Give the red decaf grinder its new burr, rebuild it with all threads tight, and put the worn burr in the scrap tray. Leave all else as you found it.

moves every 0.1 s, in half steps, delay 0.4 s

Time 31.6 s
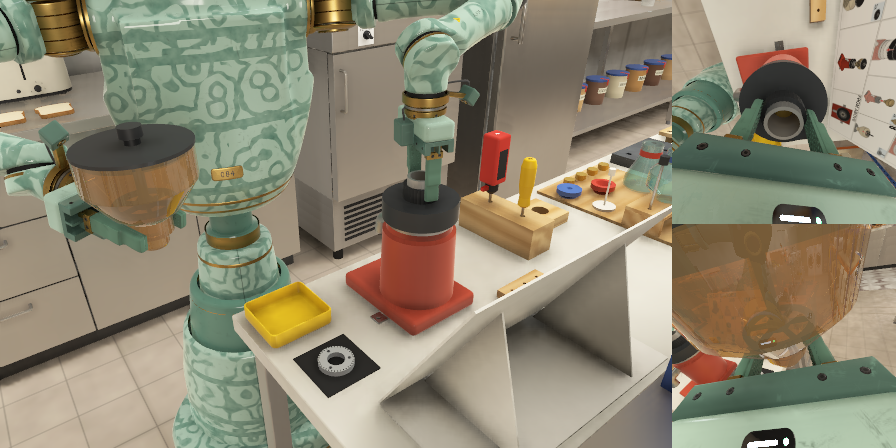C530 R449574379586518453452500412052e336537419 L534596443502600501537500407057e573525499

L500498494498396501500
L500498494498396501500
L500498494497394499500
L501498493497394499500e497484497
L501498493497396499500
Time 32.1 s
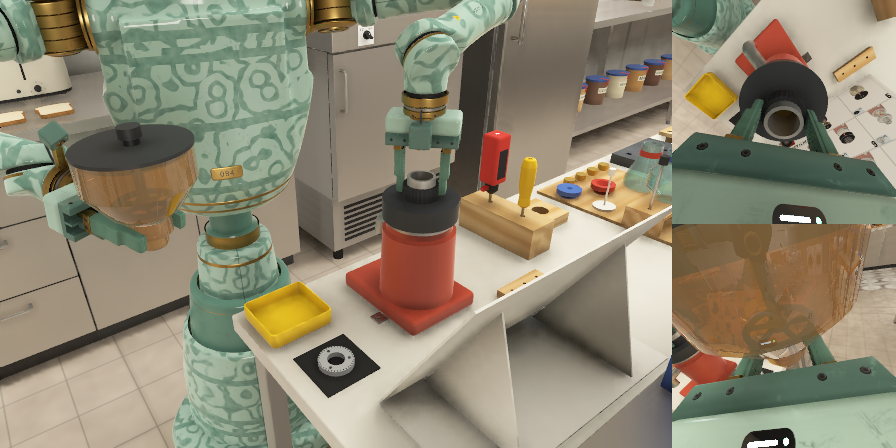C530 R449574379586518453452500412052e336537419 L533596443501600502598499482057e573521498

L501498493497396499500
L502498495497396499500
L502498495497398499500
L502498495497406499500
L500498496497416499500e497482499
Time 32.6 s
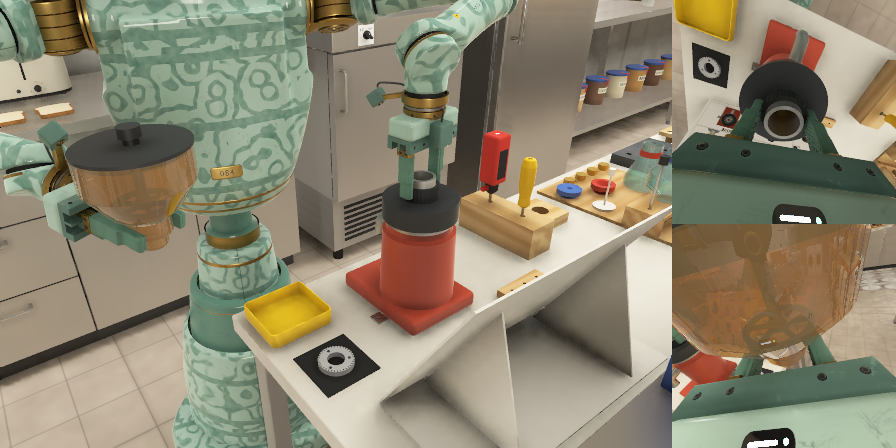C530 R449574379586518453452500412052e336537419 L533596443500600502567498574057e572518498

L500498496497434499500e490464491
L501498497497466499500
hold
hold
L501498497497500499511
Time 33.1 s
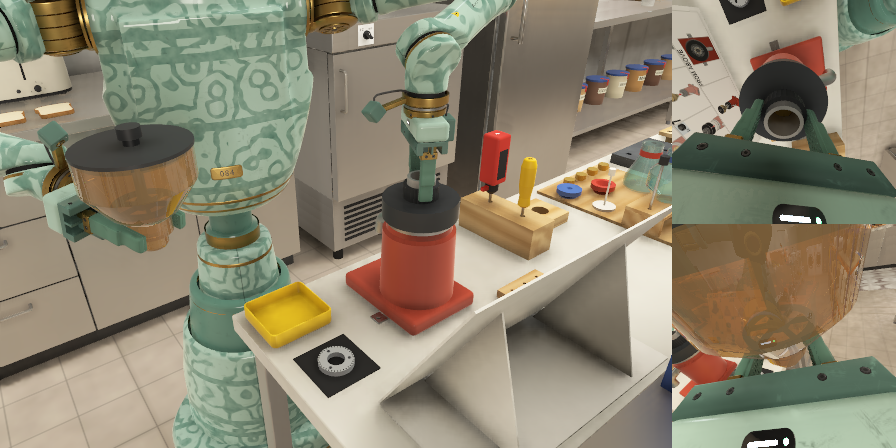C530 R449574379586518453452500412052e336537419 L533595442499600501481498598057e572515497

hold
L502500499499502498500
L501500502500536500500e507518506
L501500502500580500500
L501500502500600500500e507530506
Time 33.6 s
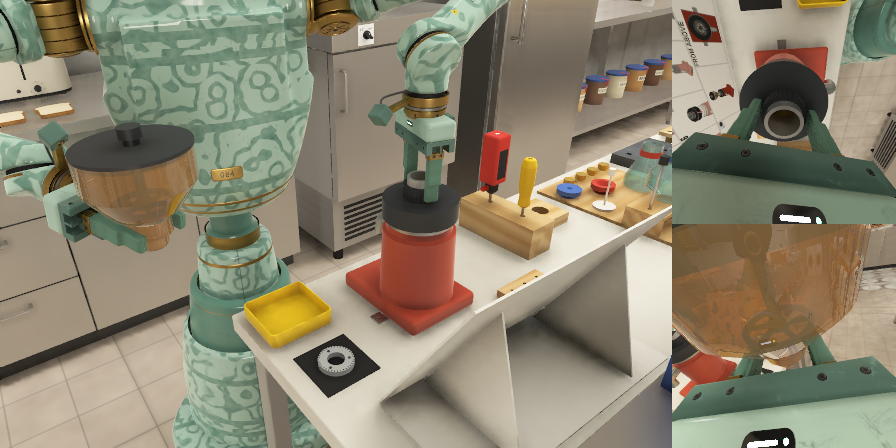C530 R449574379586518453452500412052e336537419 L533595442499600501467499594068e571512496

L501500502500604500500
L500498500500606500500
L500498500499606498500
L501500502499604498500
L501500502500604500500
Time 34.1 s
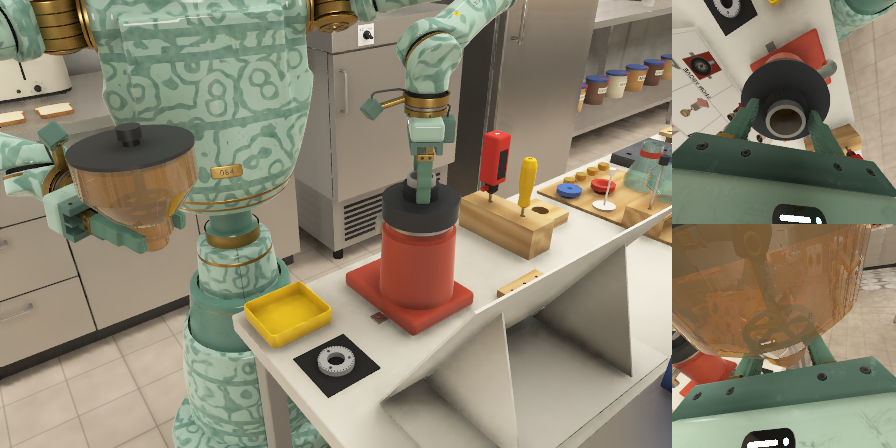C530 R449574379586518453452500412052e336537419 L533595442500600501516499599068e572516497

L501500502502604499500
L501500502501604497500
L500498500499606498500
L500498500500606500500
L501500502500604500500
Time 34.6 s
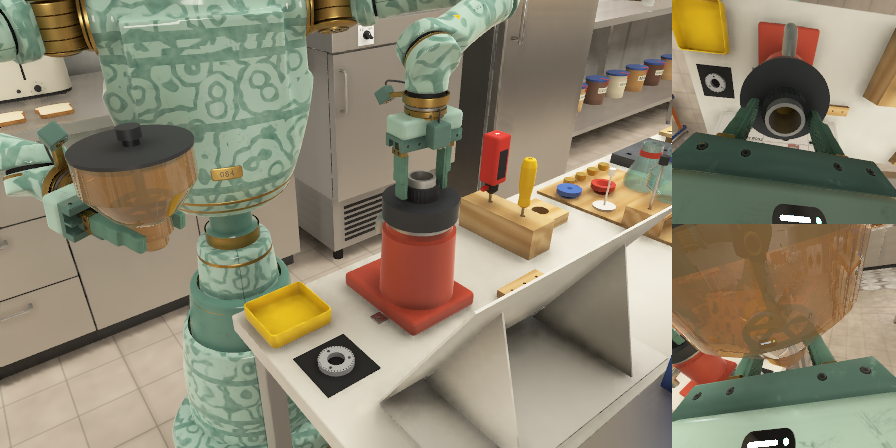C530 R449574379586518453452500412052e336537419 L534595442500600501592499539068e573521498

L501500502499604498500e502506504
L500500500499604498500
L500498500499604498500
L500498500499606498500
L499500503502606499500
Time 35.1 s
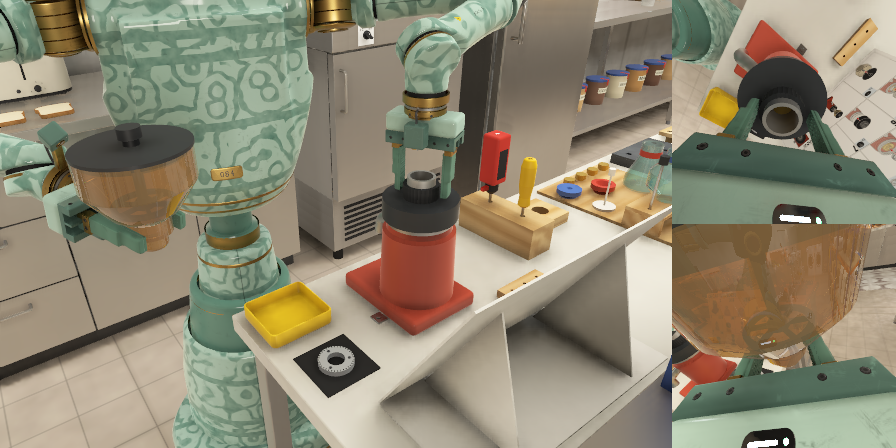C530 R449574379586518453452500412052e336537419 L534595442501600501582500442068e573524499

L498500501502604499500e499504498
L500498500499604498500
L500498500499606498500
L501500502500602500500
L500500500500568500500
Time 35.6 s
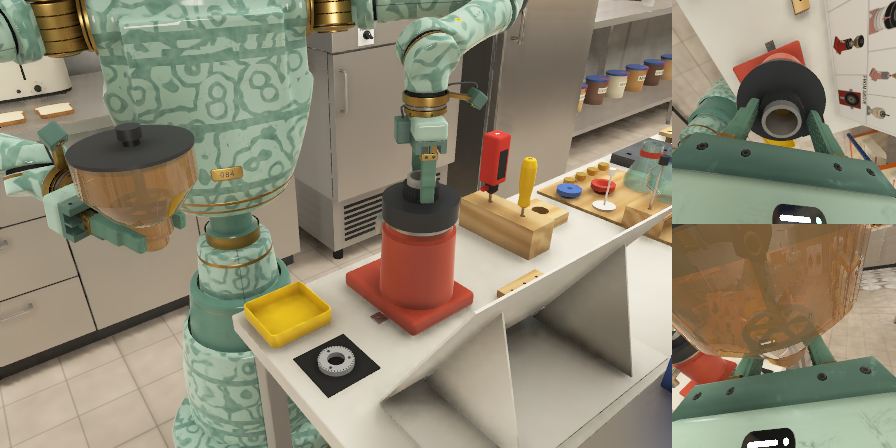C530 R449574379586518453452500412052e336537419 L534595442501600500494500400068e574527500

L500500500500526500460
L499498503500504500460
L498498501498500501490
L498498501498500501490
L498498501498500501490
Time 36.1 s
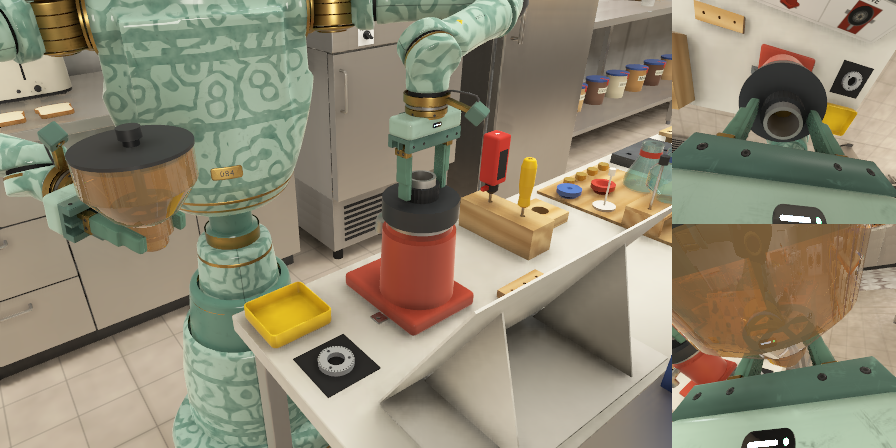C530 R449574379586518453452500412052e336537419 L534595442501600500419500442068e574529500

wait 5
L499498503498454501500
L499498503498408501500e499486498
L498498501499396503500
L496498500499396503500
L496496500499396503500
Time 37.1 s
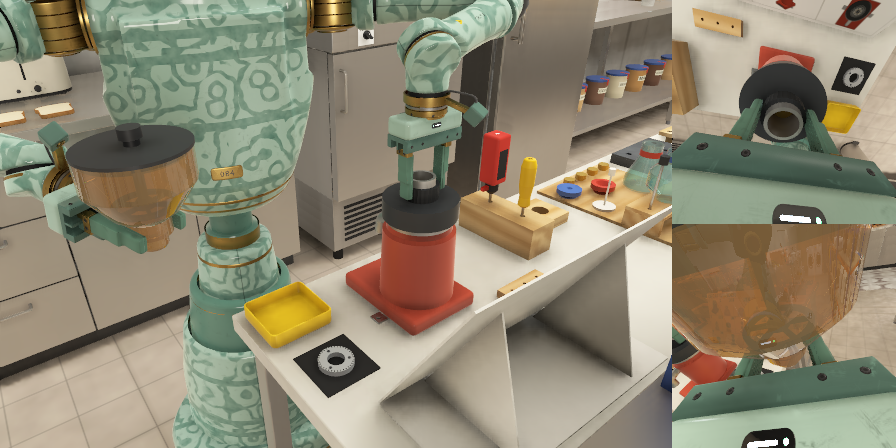C530 R449574379586518453452500412052e336537419 L534595442501600500420501440059e574529500

L495496498497396503500
L495496498496396502500
L496496495496396502500
L495496493496396502500
L497496493496394502500e499482498
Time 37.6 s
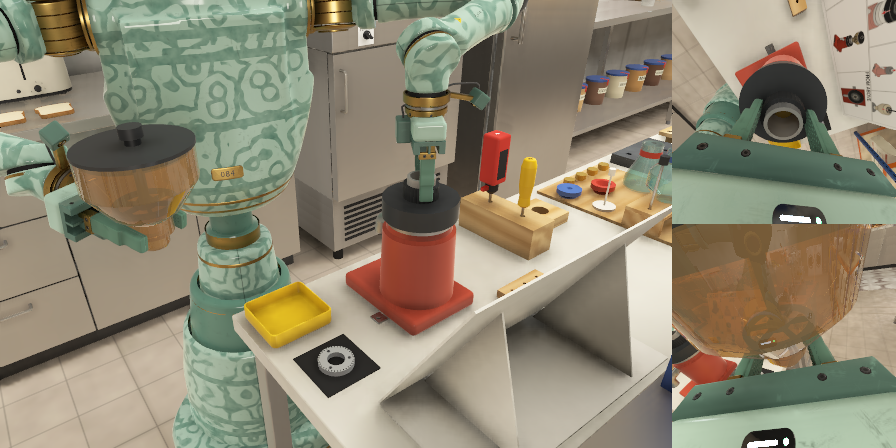C530 R450574379586518453452500412052e336537419 L534595443502600501508501400059e573526500

L497494493496394502500
L498494490496396500500
L498494490496396500500
L500494489496396500500
L502494488496396500500
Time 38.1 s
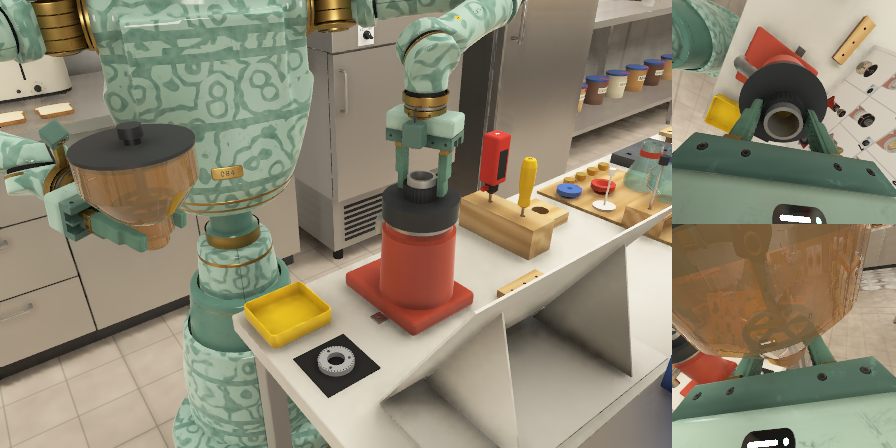C530 R449574380586518453452500412052e336537419 L534595443501600502589500454059e573523499

L502494490497394499500
L504494490497394499500
L504492490497396499500
L505492491497396499500
L506492493497398499500e495480498
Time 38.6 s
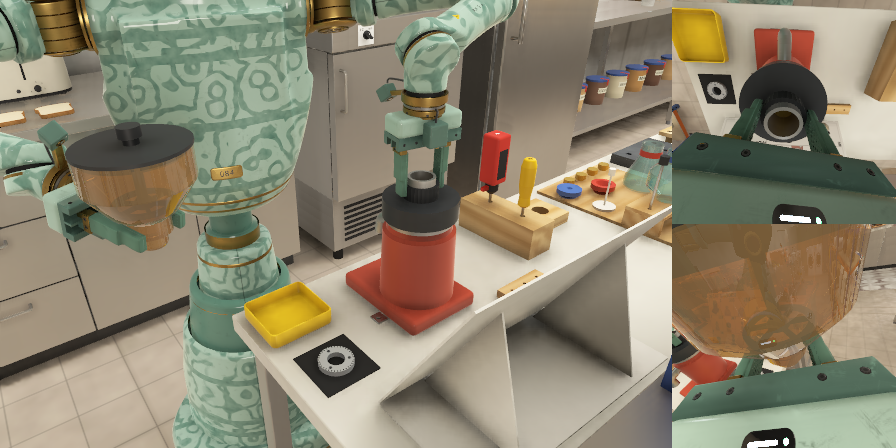C530 R449574379586518453452500412052e336537419 L533595443500600503586499550059e573521498

L505492496497416499500
L505494496497436497500
L505496496499444498500
L506496498499452498500e490462491
L506496498498474496500
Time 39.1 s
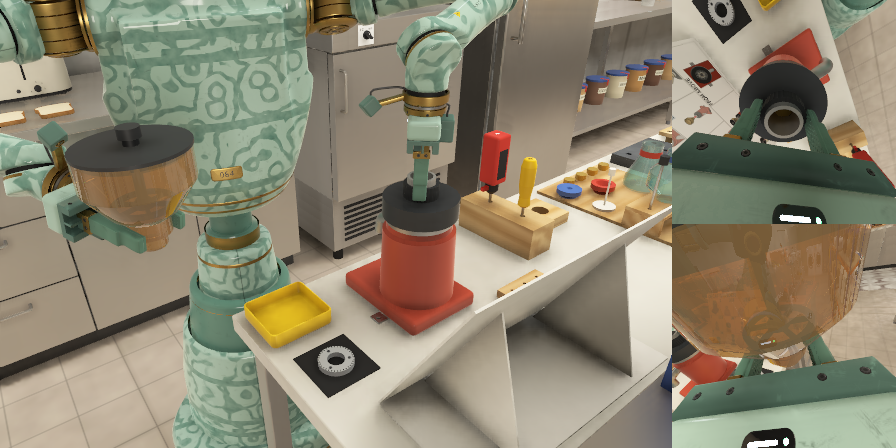C530 R449574379586518453452500412052e336537419 L533595442498600502506498600059e572518498

L506494498498492496500
hold
hold
hold
hold
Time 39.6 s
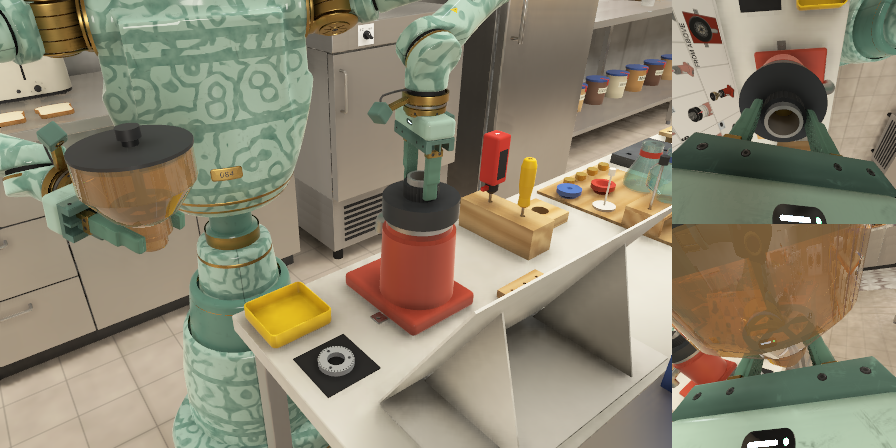C530 R449574379586518453452500412052e336537419 L533595442499600501467499594059e571512497

L503496501499502498510
hold
hold
L500500500
L500494500
L500480500
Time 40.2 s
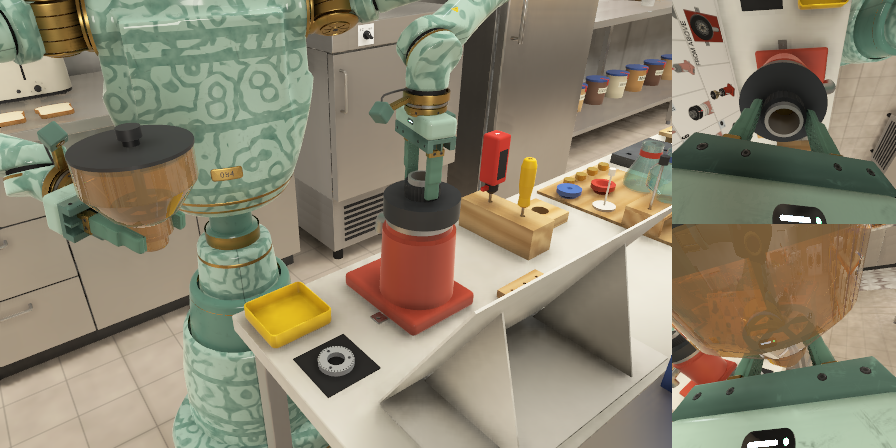C530 R449574379586518453452500412052e336537419 L533594442499600501466499594069e571512497

L500474500
L498484501
hold
hold
L500498500500500500460
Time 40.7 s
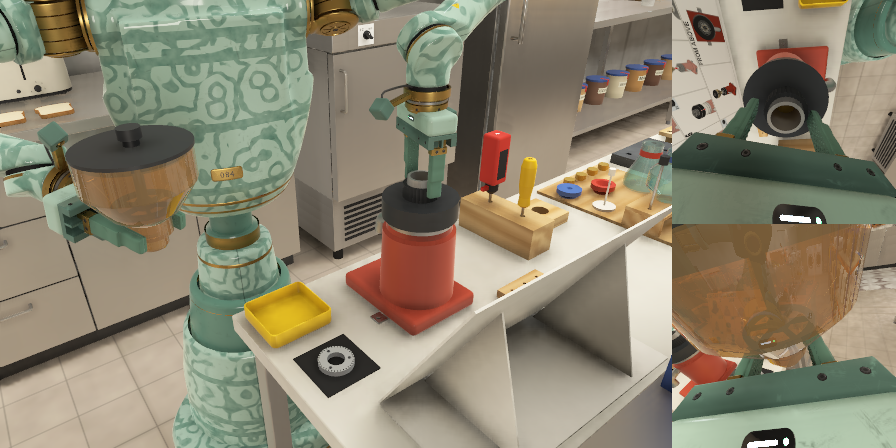C530 R449574379586518453452500412052e336537419 L533592442500600501467499594069e571511498

L500498500500500500460
L501498502500500500460
L502500499498500501490
L502500499500500500490
L501500497500500500490
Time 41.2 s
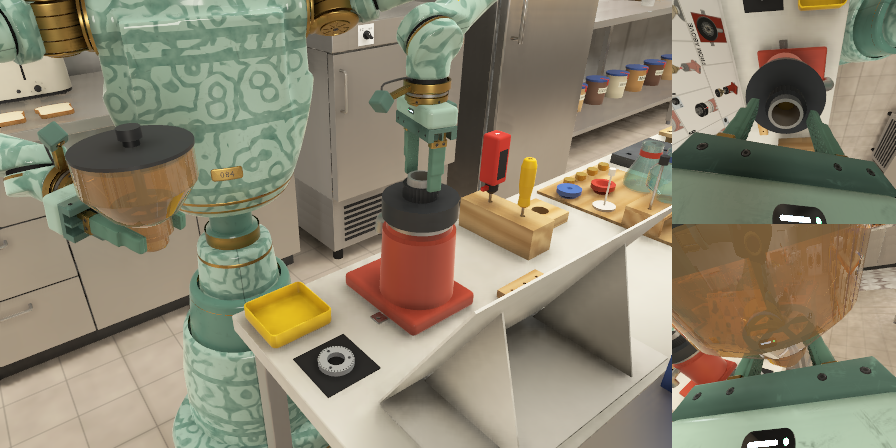C530 R449574379586518453452500412052e336537419 L533590442500600501467499594054e571510498

hold
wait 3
L502488499499500498500e496484500
L502472499498506496500e496476506
L499436498498538496500e500484515
L500404500499574498500e504492524
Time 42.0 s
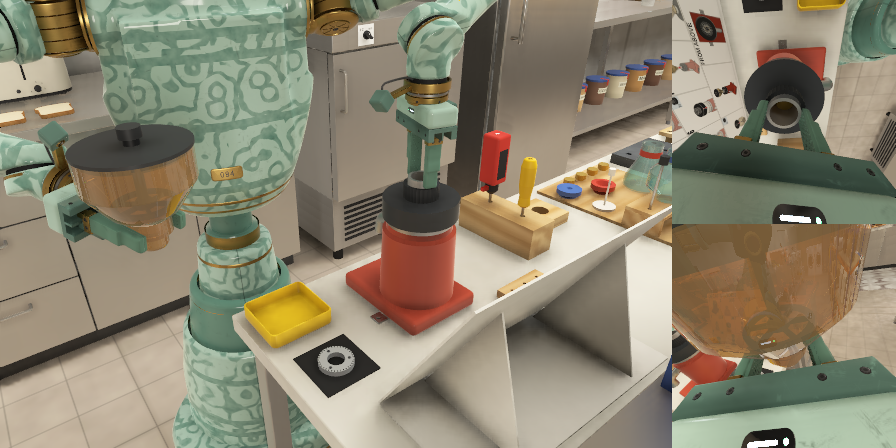C530 R449574379586518453452500412052e336537419 L533590442499600501466499594044e571510498

L502398506499590498500e503488529
L505412513497594499500e502488532
L515446526498596501500e511514543
L526482541500596500500e517538551
L537512558502596499500e518556564
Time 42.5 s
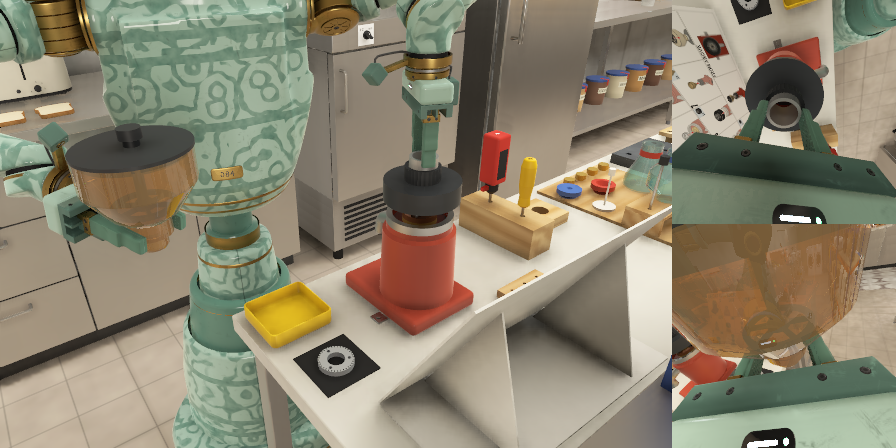C530 R449574379586518453452500412052e336537419 L534579442500600501495499600044e571507501

L543536567499594498500e515572578
L544554570499594498500e506578588
L545558572502592499500e497574592
L545558572502592499500
L544560569502592499500
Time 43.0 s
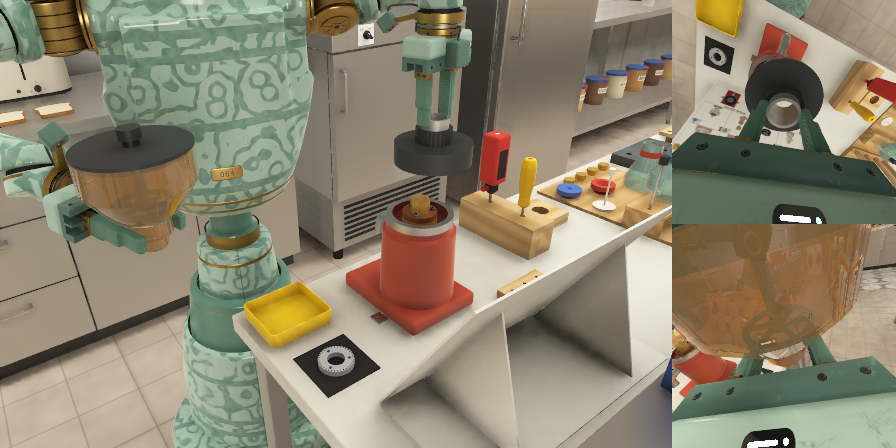C530 R449574379586518453452500412052e336537419 L539569451500600500576499565044e574514514

L539566562501592497500
L533572553499594498500e471532571
L525580539502596499500e482504544
L518588527502596499500e494484518
L511594515501594497500e508472488
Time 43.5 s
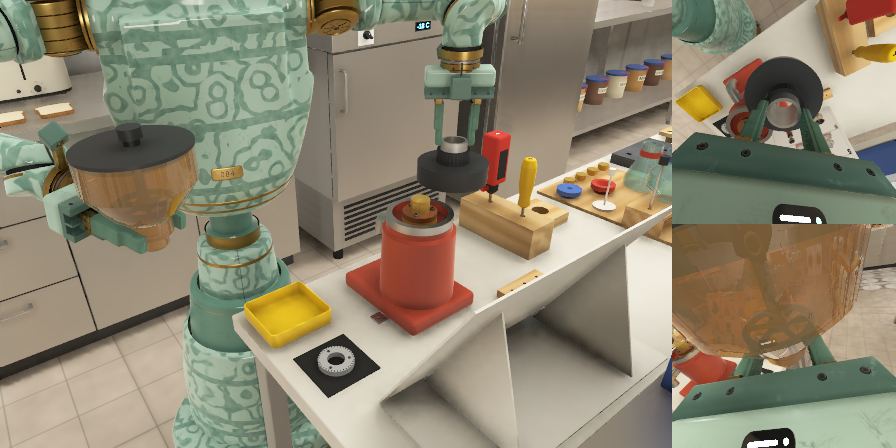C530 R450574379586518453452500412052e336537419 L552587470500600500598500480044e572535539

L503596507501592497500e520468459
L499594503502590499500e524478443
L497588499500582500500
L498556501500548500500
L496524502502516499500
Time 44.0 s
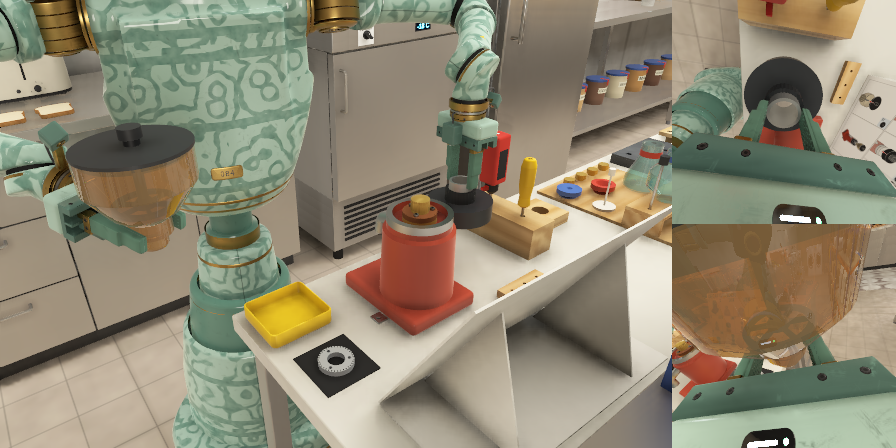C530 R449574379586518453452500412052e336537419 L558612480501600500543499410044e568536548

L496510502
L497508499
L500504500
L498500501
hold
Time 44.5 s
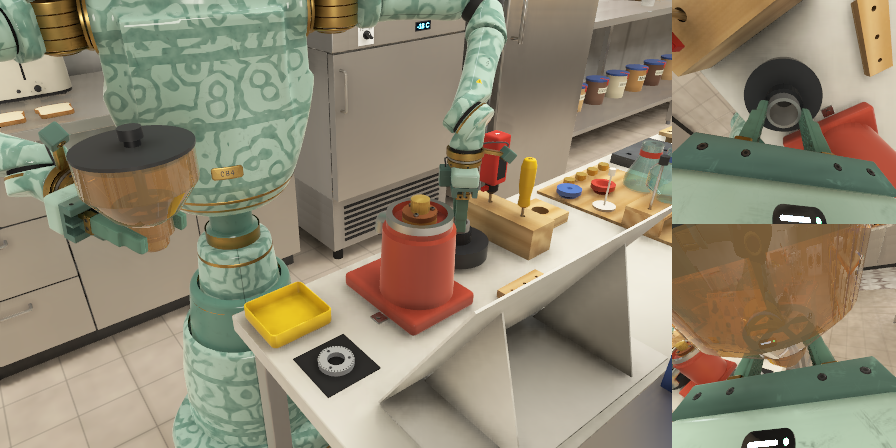C530 R450574379586518453452500412052e336537419 L559633481500600500487501401044e573533536

hold
L498506501498498501514
hold
hold
hold
L499476503498522501500
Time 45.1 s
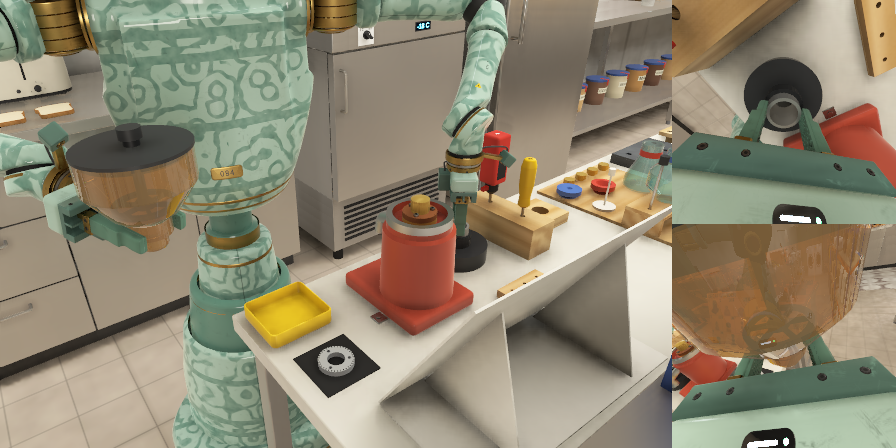C530 R449574379586518453452500412052e336537419 L559634480501600501487501401044e573534534

L499436503497558499500
L499408503499582498500
L501400502501590497500
L500404500501592497488
L496408495502592499500
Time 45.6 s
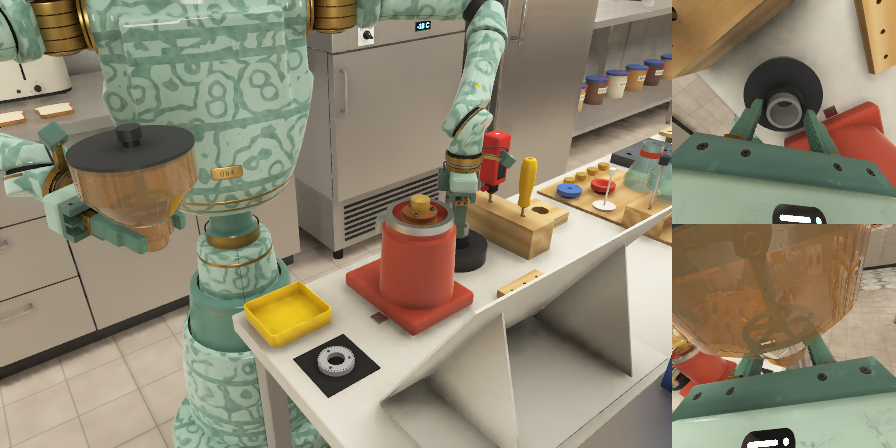C530 R449574379586518453452500412052e336537419 L558633481500600500481500402058e573534535

L491418489502592499500
L484430476502592499500
L474446463502590499500
L467460451502590499500
L460474439500590500500
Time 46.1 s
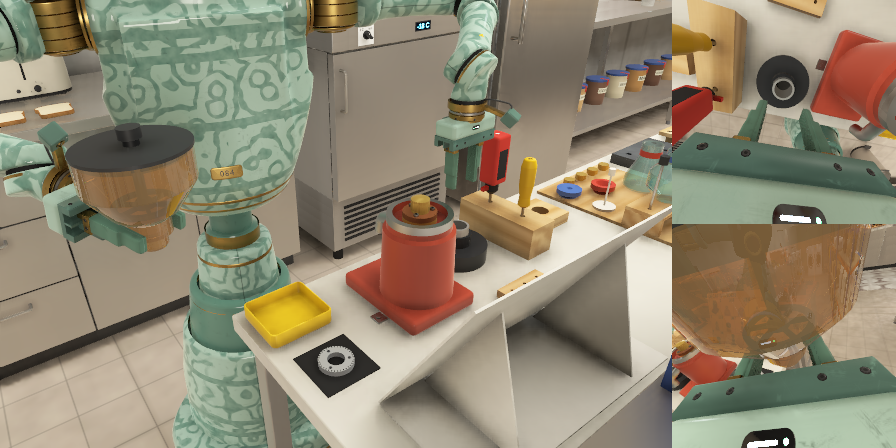C530 R449574379586518453452500412052e336537419 L558607480501600500415501448046e569531548

L453488429500590500500
L448496422500590500500
L447498418500590500500
L455498434499574498500
L472498459497546499500
